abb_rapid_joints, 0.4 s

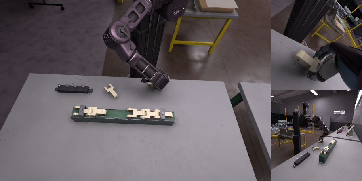R joints 87 73 -124 101 -57 63 67, 314 -291 26, 0 0 -100, -53 85 0, 36, tips 13 14 105, 20 63 105, 5 63 105, -8 34 52, -17 34 47. Torso joints 718. Base. Camera 596 -697 739, -39 34 -86, 62 79 3
MoveAbsJ [87.5,73.1,-123.8,101.5,-56.5,63.2,66.5], vmax, fine, tool0;
g_MoveTo 36.4;
Set_thumb [12.8,13.6,104.6];
Set_index [19.9,62.7,105.3];
Set_middle [4.9,62.5,105.2];
Set_ring [-7.9,34.1,51.7];
Set_little [-17.4,33.7,46.7];
Set_torso [718.1];
Set_base [0.0,0.0,0.0];

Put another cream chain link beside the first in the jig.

MoveAbsJ [91.7,80.0,-121.0,104.7,-55.1,66.8,68.1], vmax, fine, tool0;
g_MoveTo 21.7;
Set_thumb [14.7,38.8,98.5];
Set_index [18.8,49.4,102.5];
Set_middle [4.8,50.4,101.2];
Set_ring [-8.8,34.0,48.6];
Set_little [-17.6,33.5,43.6];
Set_base [0.1,0.1,0.0];
